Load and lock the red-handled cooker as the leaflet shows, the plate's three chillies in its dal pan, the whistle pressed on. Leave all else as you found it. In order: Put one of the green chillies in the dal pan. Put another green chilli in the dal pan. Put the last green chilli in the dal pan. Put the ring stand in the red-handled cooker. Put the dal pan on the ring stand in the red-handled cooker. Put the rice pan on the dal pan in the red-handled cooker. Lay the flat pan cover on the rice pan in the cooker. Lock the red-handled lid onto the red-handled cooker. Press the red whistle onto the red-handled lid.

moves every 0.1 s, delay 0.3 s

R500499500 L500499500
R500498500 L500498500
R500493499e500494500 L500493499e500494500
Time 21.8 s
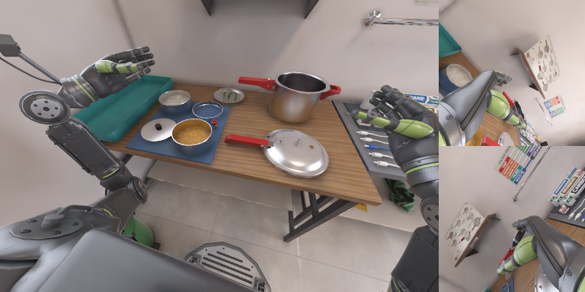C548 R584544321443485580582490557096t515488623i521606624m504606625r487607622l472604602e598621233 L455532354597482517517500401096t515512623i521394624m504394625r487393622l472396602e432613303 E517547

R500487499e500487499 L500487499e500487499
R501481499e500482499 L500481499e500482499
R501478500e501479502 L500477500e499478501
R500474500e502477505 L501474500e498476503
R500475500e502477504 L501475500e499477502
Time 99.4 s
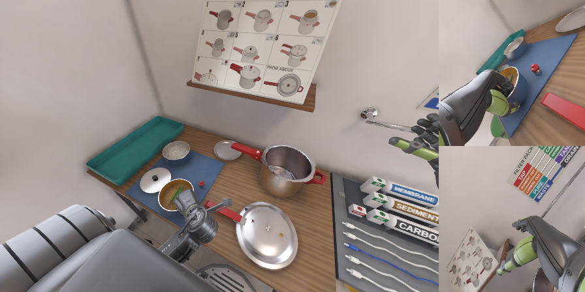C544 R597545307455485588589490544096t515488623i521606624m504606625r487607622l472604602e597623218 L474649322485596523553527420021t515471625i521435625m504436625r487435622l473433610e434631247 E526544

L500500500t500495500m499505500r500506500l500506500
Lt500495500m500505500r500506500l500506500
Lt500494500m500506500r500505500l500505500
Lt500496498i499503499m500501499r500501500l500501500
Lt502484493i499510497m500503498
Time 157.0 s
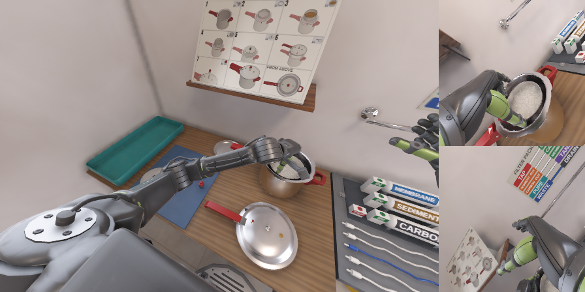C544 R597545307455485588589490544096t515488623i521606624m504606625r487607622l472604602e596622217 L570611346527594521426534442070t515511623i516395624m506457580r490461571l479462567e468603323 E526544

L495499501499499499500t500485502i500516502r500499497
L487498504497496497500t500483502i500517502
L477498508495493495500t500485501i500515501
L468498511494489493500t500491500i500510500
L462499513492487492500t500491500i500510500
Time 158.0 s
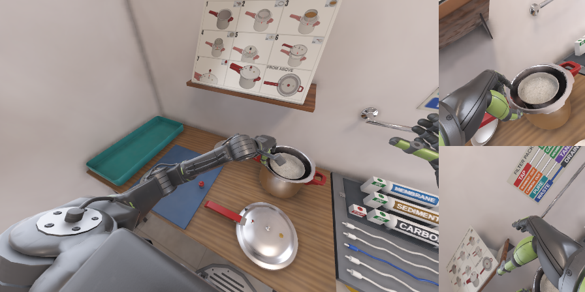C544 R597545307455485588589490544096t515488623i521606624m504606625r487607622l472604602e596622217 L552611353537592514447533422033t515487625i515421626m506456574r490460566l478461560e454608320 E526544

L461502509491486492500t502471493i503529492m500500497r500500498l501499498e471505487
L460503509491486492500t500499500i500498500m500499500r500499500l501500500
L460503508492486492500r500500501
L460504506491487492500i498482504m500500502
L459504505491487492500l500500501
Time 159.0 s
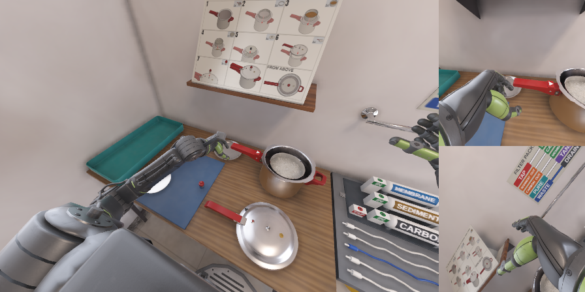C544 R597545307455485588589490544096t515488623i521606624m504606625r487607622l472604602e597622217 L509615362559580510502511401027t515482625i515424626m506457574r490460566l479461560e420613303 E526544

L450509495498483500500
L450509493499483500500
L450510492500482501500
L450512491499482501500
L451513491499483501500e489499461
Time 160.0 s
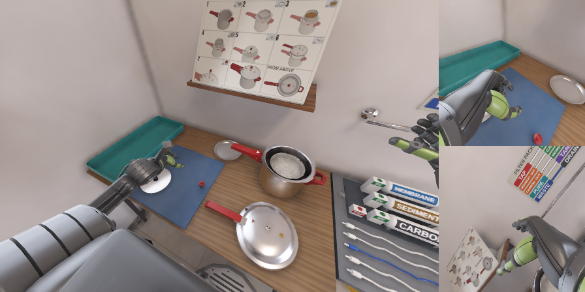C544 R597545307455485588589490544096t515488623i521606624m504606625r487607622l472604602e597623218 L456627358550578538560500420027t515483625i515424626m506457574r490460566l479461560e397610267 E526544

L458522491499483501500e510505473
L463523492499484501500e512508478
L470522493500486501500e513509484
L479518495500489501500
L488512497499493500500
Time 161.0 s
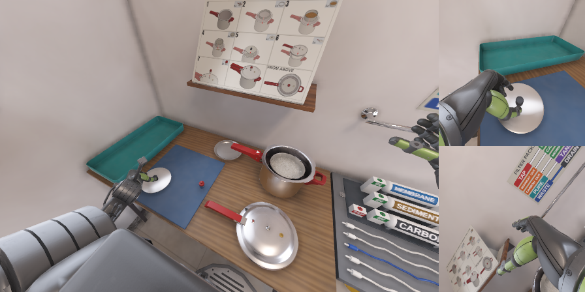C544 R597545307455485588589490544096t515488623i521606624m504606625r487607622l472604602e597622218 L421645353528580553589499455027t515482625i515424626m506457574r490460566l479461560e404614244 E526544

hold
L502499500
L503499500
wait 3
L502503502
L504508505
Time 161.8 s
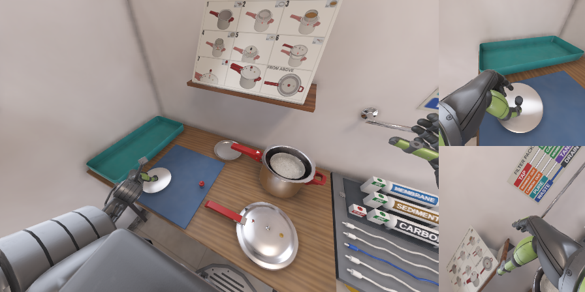C544 R597545307455485588589490544096t515488623i521606624m504606625r487607622l472604602e597622218 L422645353527580554589500455027t515482625i515424626m506457574r490460566l479461560e405615244 E526544

L505513507
L504515508
L503513506
L502509503t500494500i500506500
L502506502
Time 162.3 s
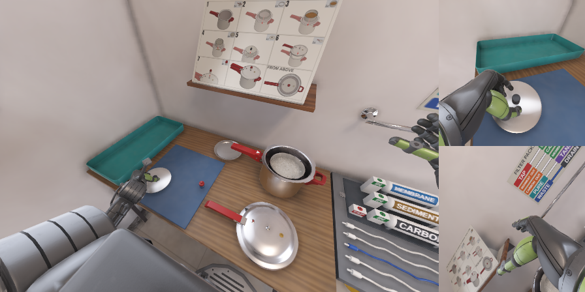C544 R597545307455485588589490544096t515488623i521606624m504606625r487607622l472604602e597622218 L424650355527580554589499455027t515482625i515424626m506457574r490460566l479461560e407617245 E526544

L501503501t500494500i500506500
Lt500495500i500506500
L500500500t500495500i500506500
Lt500495500i500507500
Lt500495500i500507500
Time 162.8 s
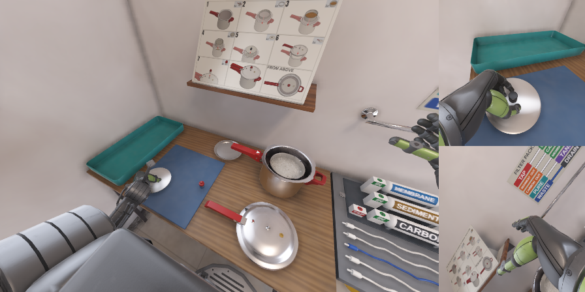C544 R597545307455485588589490544096t515488623i521606624m504606625r487607622l472604602e597622218 L424654357527580554589500455018t515477625i515430626m506457574r490460566l479461560e409619247 E526544

Lt500495500i500507500
Lt500498499i500504499
Lt501488496i502513495m500500499r500500499l500500499
Lt502477492i504522491m500500497r500500497l500500497
Lt503470488i505528487l501500497
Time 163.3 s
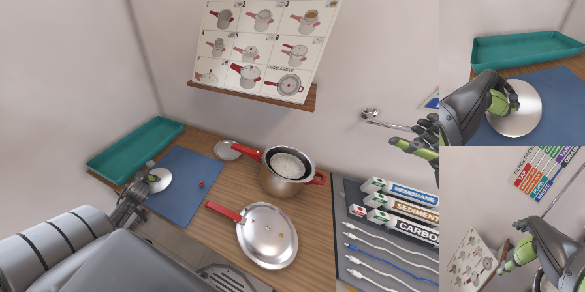C544 R597545307455485588589490544096t515488623i521606624m504606625r487607622l472604602e597622218 L424654357527580554589500455010t515472625i515437627m506457574r490460566l479461560e409619247 E526544

Lt503471489i505527488m500500497r500500497
L501497500m500500497r500500497l501499498
L501493500m500500497l501500498e496497502
L502487501m500500497r500500497l500500498e494496504
L509478503500502501500m500500497r500500497l500500498e494497509
L519468507500504501500e494499517
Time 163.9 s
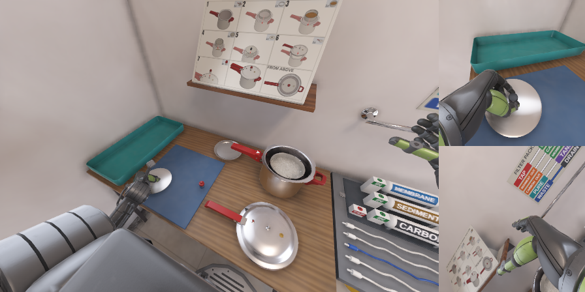C544 R597545307455485588589490544096t515488623i521606624m504606625r487607622l472604602e597622218 L425654357527580554589499455007t515470624i515439625m506456570r490460562l479461556e410619247 E526544

L531466512500506500500m500500497r500499497l500499498e498502527
L539469515500507500500e503506534
L544472515500507500500m500500497l500499498e508508539
L546474515500507500500e513508541
L546475515500506499500m500499498r499499499l500499499e518507542
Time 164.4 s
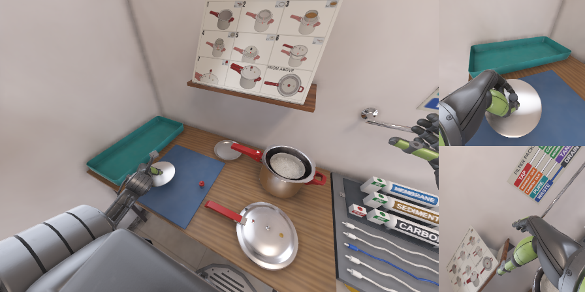C544 R597545307455485588589490544096t515488623i521606624m504606625r487607622l472604602e597623218 L433641360530580552587500451008t515470624i515439625m506456566r490460558l479460553e407619254 E526544

L547477514500506499500e522506542
L548479513500507500500e525505541
L549480512500507500500r500498499e529504539
L549480510500507500500e532502536
L549480508500507500500e534500533
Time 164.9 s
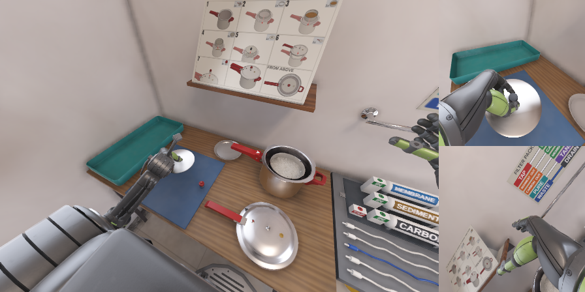C544 R597545307455485588589490544096t515488623i521606624m504606625r487607622l472604602e597622218 L458628368536580548580500441008t515470624i515439625m506455563r490459556l478459551e415623277 E526544

L550481507500507499500e536499531
L551482505500507499500e537498528
L551484503500507500500
L551485501500507500500
L551487499501508499500
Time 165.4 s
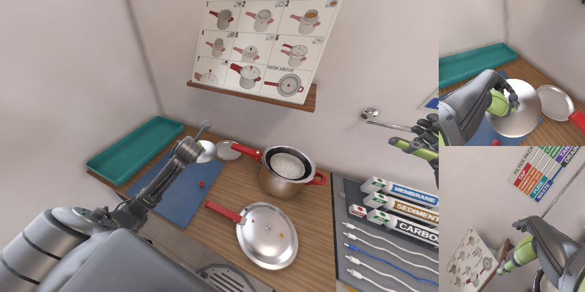C544 R597545307455485588589490544096t515488623i521606624m504606625r487607622l472604602e597623217 L485618373542580543572500431008t515470624i515439625m506455563r490457556l478458551e433623296 E526544

L552488497501508499500
L551490495500507500500e535492512
L551492493500508500500e532490512
L551493490500508499500e525486514
L551495488500508499500e526486511
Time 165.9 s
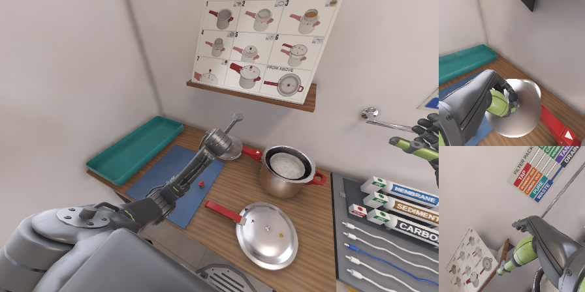C544 R597545307455485588589490544096t515488623i521606624m504606625r487607622l472604602e596622217 L514611374547580537562500421008t515470624i515439625m506455563r490457556l478458551e454621306 E526544

L550496487500508500500e530490504
L550498485500508500500e532492499
L546499484500507499500e530493497
L541501484500506499500e526494496
L532501488500505500500
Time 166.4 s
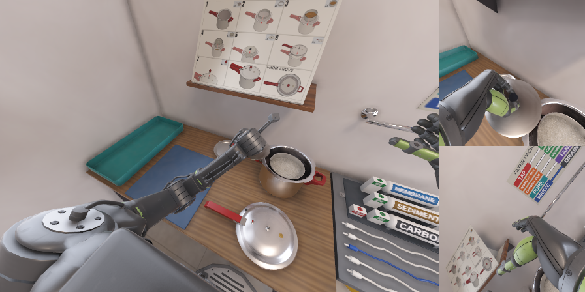C544 R597545307455485588589490544096t515488623i521606624m504606625r487607622l472604602e596623217 L543608368552580530550500413008t515470624i515439625m506455563r490457556l478458551e471615311 E526544

L522501492500504500500
L510500495
L502499498500501499500
L499499499
hold
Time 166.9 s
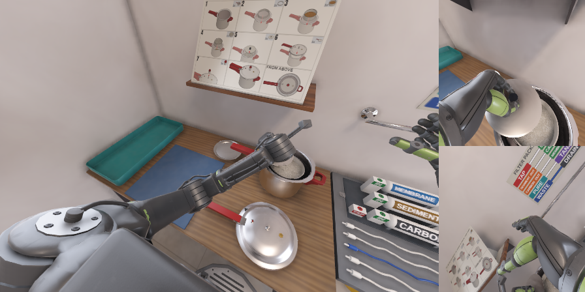C544 R596545307455485588589490544096t515488623i521606624m504606625r487607622l472604602e596622218 L563609361554580524540500409008t515470624i515439625m506455563r490457556l478458551e483611309 E526544

hold
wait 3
L497498499
L496498499
hold
hold
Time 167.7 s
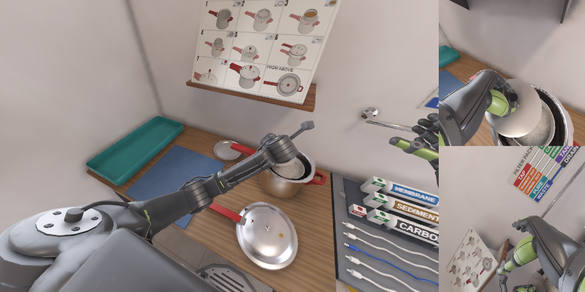C544 R596545307455485588589490544096t515488623i521606624m504606625r487607622l472604602e596622217 L564610360555580524540500408008t515470624i515439625m506455563r490457556l478458551e484611309 E526544

hold
L505500498
L512501496e506493503
L519502493e508487509
L523504492e510484511
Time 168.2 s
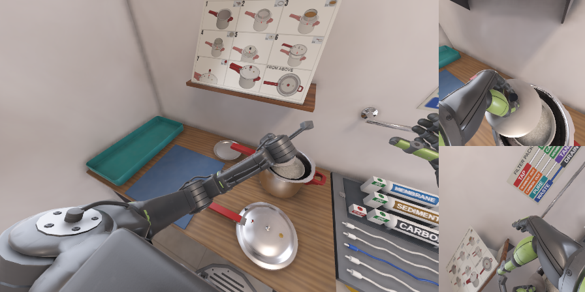C544 R596545307455485588589490544096t515488623i521606624m504606625r487607622l472604602e596622217 L564609360555580524540500408008t515470624i515439625m506455563r490457556l478458551e484612309 E526544

L523508491t505472489e510486508
L519512493501500500500e508489505
L509516496e501494505
L502518498e496497505
L498517500e495501502
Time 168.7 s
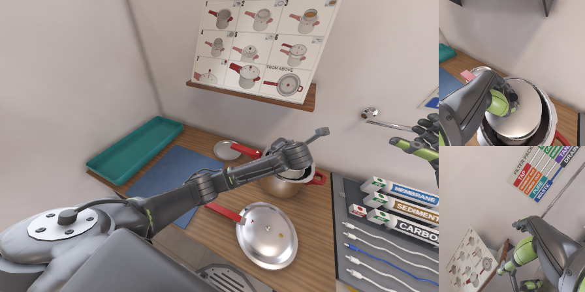C544 R596545307455485588589490544096t515488623i521606624m504606625r487607622l472604602e596622217 L576613357555580524540500408008t515470624i515439625m506455563r490457556l478458551e488606312 E526544

L498514500e497503499
L498510499
L499505499
L499502499
L499501499
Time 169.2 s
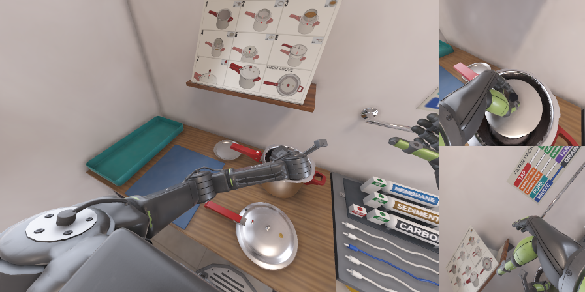C544 R596545307455485588589490544096t515488623i521606624m504606625r487607622l472604602e596622217 L577623356555580524540501408008t516470624i515439625m506455563r490457556l478458551e487605314 E526544

hold
L498499500
hold
hold
Lt502478493i504521492
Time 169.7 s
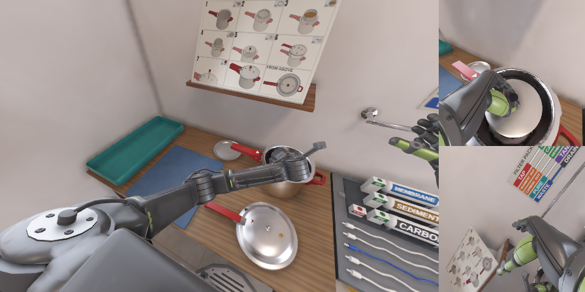C544 R596545307455485588589490544096t515488623i521606624m504606625r487607622l472604602e596623217 L577625356555580524540501408008t516470624i515439625m506455563r490457556l478458551e487606313 E526544

Lt500493498i501507498
Lt500501500i500499500
Lt500503500i499497500
L499499499t500505500i499495500
Lt500510500i500489500m500501505r500502504l501502502
Lt500507500m500501504r500501504l501503503
Li500494500m500501508r500502507l500501504
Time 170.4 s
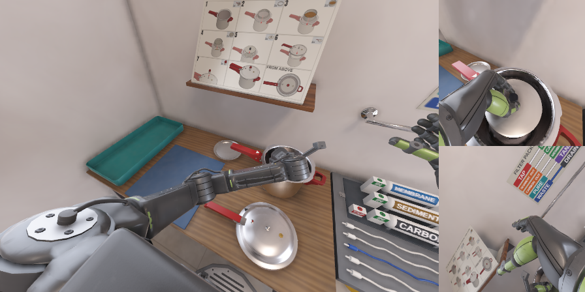C544 R596545307455485588589490544096t515488623i521606624m504606625r487607622l472604602e596622217 L577625356555580524540500408011t516472624i515436626m506455563r490457556l478458551e487606313 E526544

Lm500500506l500501503
Lt500499500i500501500m500500506r500500504
L498498500m500500504r500500502l500500502
L498494500r500500502l501500502
L498489500r500500502
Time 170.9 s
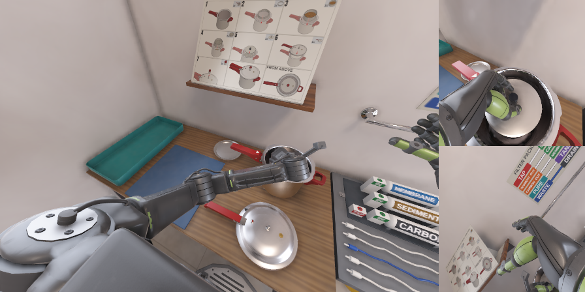C544 R596545307455485588589490544096t515488623i521606624m504606625r487607622l472604602e596623217 L578625356555580524540500408024t516480624i515426626m506457570r490459562l478460555e487606313 E526544

L497481498r500500502l501500502
L494474497l500500502
L489470495r500501501
L484470494e495493509
L485475494
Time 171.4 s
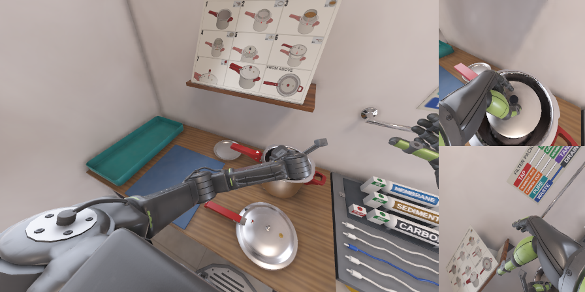C544 R596545307455485588589490544096t515488623i521606624m504606625r487607622l472604602e596623217 L577620356555580524540500408022t516479624i515427626m506457574r490459565l479461558e487605314 E526544

L489481495
L494489497
hold
hold
hold
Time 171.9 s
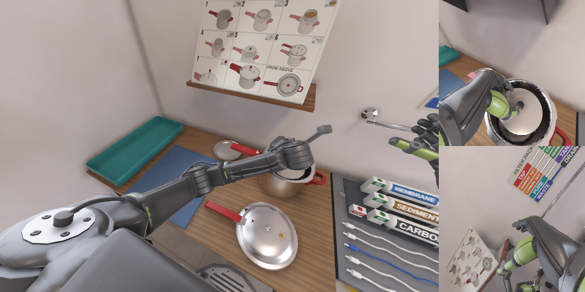C544 R596545307455485588589490544096t515488623i521606624m504606625r487607622l472604602e596622217 L571607353555580524540501408022t516479624i515427626m506457574r490460566l478461559e485602317 E526544

hold
Lt499501500i500498500m500500501
Lt499508501i501490501m499499509r500500504l501500501
Lt499520502i501481501m498486535r499498525l501502515
Lt500528500i503476500m497463548r496472550l499490538
Lt500525497i504480498m498442539r496447551l494459547
Li505486497m499455518r498437530l492438530
Li503493498m500473502r501461507l494448507
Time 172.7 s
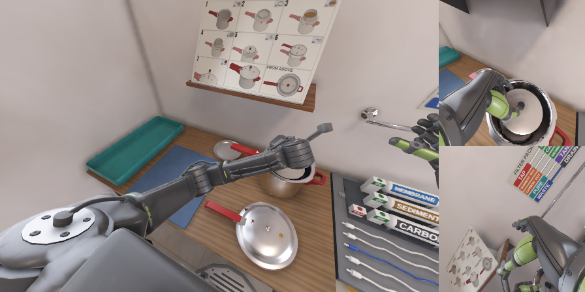C544 R596545307455485588589490544096t515488623i521606624m504606625r487607622l472604602e596622217 L571606353555580524540501408035t515487626i516417627m506456586r490461573l479462563e485602318 E526544

Lm501487499r501479498l498471494
Ll500488494
hold
B498497505
B491487519
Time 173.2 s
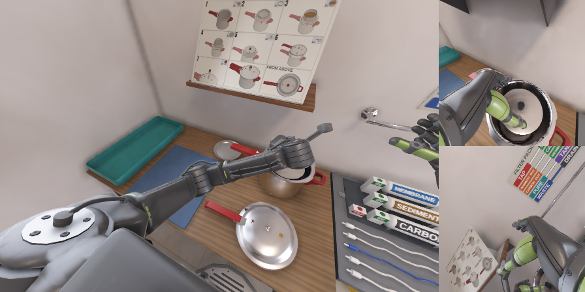C544 R596545307455485588589490544096t515488623i521606624m504606625r487607622l472604602e596622217 L571606353555580524540501408096t515512623i521396625m504398625r488398622l472402605e485602318 E526544

B484474537
B479465549
B479465548
L502498498500500500500 B484473537
L498501504 B492487519
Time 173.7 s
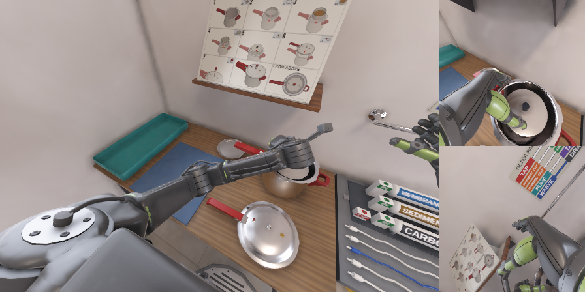C544 R596545306455485588589490544096t515488623i521606624m504606625r487607622l472604602e597622215 L571606352555580524540500408096t515512623i521394624m504393625r487393622l473399604e487602315 E526544

hold
hold
hold
hold
hold
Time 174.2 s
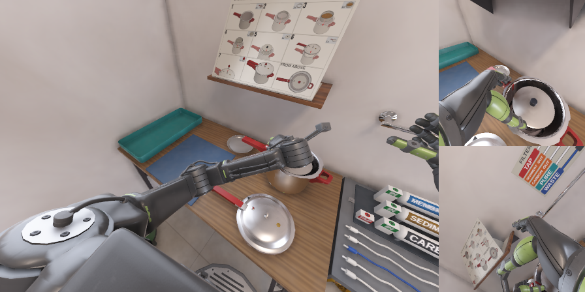C544 R596545308455484588589490544096t515488623i521606624m504606625r487607622l472604602e594623220 L569606354555580524540501408096t515512623i521394624m504393625r487393622l473399604e483602320 E526544

hold
hold
hold
hold
hold
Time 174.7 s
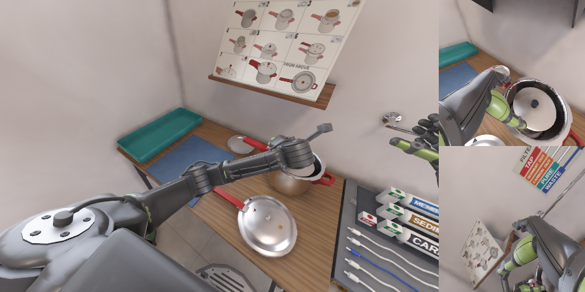C544 R596545307455485588589490544096t515488623i521606624m504606625r487607622l472604602e596623218 L571606353555580524540500408096t515512623i521394624m504393625r487393622l473399604e485602318 E526544

hold
L500498498
hold
hold
hold
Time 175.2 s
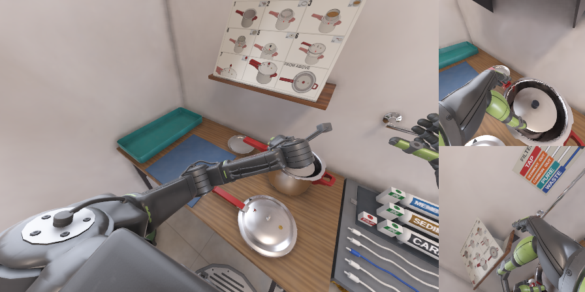C544 R596545307455485588589490544096t515488623i521606624m504606625r487607622l472604602e596622217 L571606353555580524540500408096t515512623i521394624m504393625r487393622l473399604e485602317 E526544

hold
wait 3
L500498504500504499500t500496502i500502501m500503501r500502500l499502501
L502497510500508499500t500482501i500512501m500513500r500512500l500511505
L503496517500512498500t500483501l500511505
L504495520499516498500i500512500m500512500r500511500l500512503
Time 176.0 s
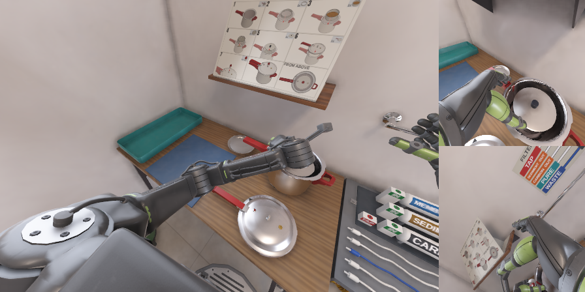C544 R596545307455485588589490544096t515488623i521606624m504606625r487607622l472604602e596622217 L571606353555580524540500408096t515512623i521394624m504393625r487393622l473399604e485602318 E526544

L500496518499517497500t500489500i500511500m500512500r500511500l500505501
L494498513500517497500t500493500i500512500m500512500r500511500l500504500
L487503505500517497500i500501500m499500500r500507500l500498500
L480507498500517497500t501486499i500504500m500501500r500505500l500501500e462506505
L471512489500517497500t500497500m500501500r500504500l500503500
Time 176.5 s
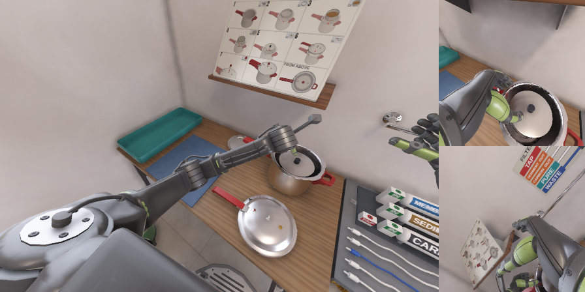C544 R596545307455485588589490544096t515488623i521606624m504606625r487607622l472604602e596622217 L573604361562578509517498401069t515494624i521410625m504409625r487408622l473414610e479600322 E526544

L465516483500517497500t501488499i500510500m500507500
L463519478499516498500t500505500i500503500m500505500
L463520476499514498500
L463522475499512498500m500501500
L464523474500511498500e450502486
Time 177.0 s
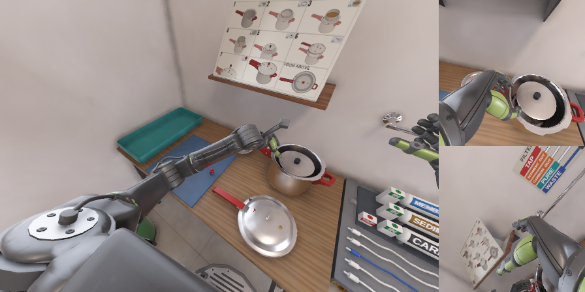C544 R596545307455485588589490544096t515488623i521606624m504606625r487607622l472604602e596623217 L561610358565575489484499401049t515482624i521419626m504416625r487418622l473417610e457605323 E526544

L466523473500511498500
L466524473499511499500
L467525473499511499500
L468526473500511498500
L470526475500510498500
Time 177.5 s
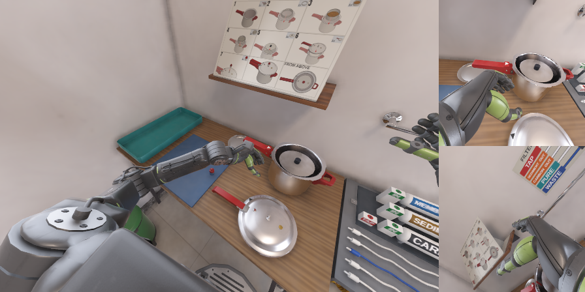C544 R597545307455485588589490544096t515488623i521606624m504606625r487607622l472604602e597622217 L542622343563573473462499408052t515486624i521420626m504419625r487419622l473417609e430607315 E526544

L474524478499509499500
L480520483499507499500
L485515488500506500500
L492507493
L498501497500501500500
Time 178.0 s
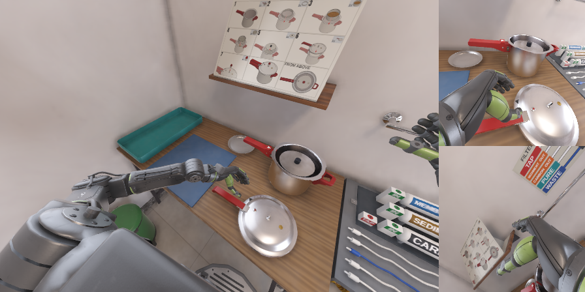C544 R597545307455485588589490544096t515488623i521606624m504606625r487607622l472604602e597622218 L525636330559571461445500417052t515486624i521420626m504419625r487419622l473417609e410601307 E526544

hold
hold
hold
hold
hold
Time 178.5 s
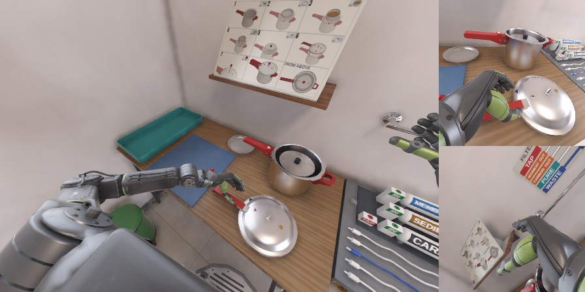C544 R597545307455485588589490544096t515488623i521606624m504606625r487607622l472604602e597622218 L521640326557571458441500420052t515486624i521420626m504419625r487419622l473417609e406599306 E526544

L501499499
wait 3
L500504498
L501510497t500496501i500504500m500505500r500504500l500504500
L501515496t501485498i500508499m500504499
L500518497t500497500i500503500m500504500r500504500
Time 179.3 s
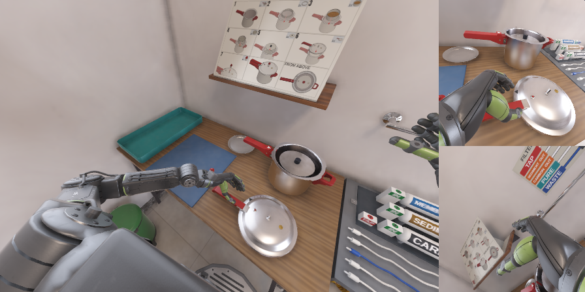C544 R597545307455485588589490544096t515488623i521606624m504606625r487607622l472604602e597622218 L521640326557571458441500420052t515486624i521420626m504419625r487419622l473417609e407599306 E526544

L499518499t501481496i500510498m500506499
L500517499t499505501i500498500m500500501
L500513498500501500500
L500509499t499502502i500502501m500504501r500506500l500504500
L499505500t500502501i500503501m500505500
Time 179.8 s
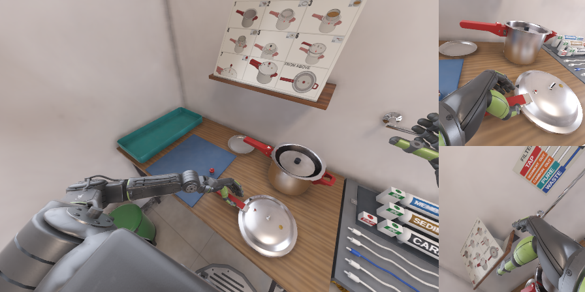C544 R597545307455485588589490544096t515488623i521606624m504606625r487607622l472604602e597622218 L522650326557571458441500420031t516473623i521429625m504426625r487423622l473421609e408602305 E526544

L500503499t500501500i500504500m500506499r500506500l500504500
L500501499i500505500m500506500r500506500l500504500
Li500506500m500505500r500506500l500504500
Lm500505500r500506500l500504500
Li500505500m500505500r500506500l500504500
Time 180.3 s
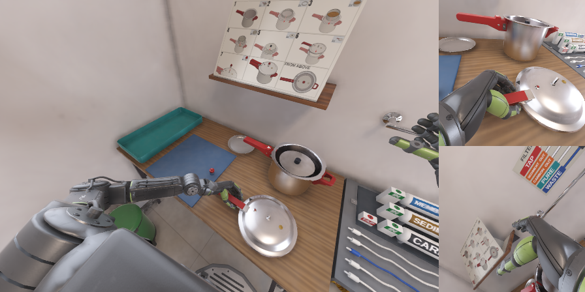C544 R597545307455485588589490544096t515488623i521606624m504606625r487607622l472604602e597622218 L522654325556571457440500420034t515479625i521429625m504430625r487429622l473425609e409603304 E526544

Li500506500m500505500r500506500l500505500
Lt500498500i500502500m500501500l500508500
Lt502483497i500507497m500503498l500508500
Lt504464488i499517493m500507496
Lt507449473i499527486m500514493
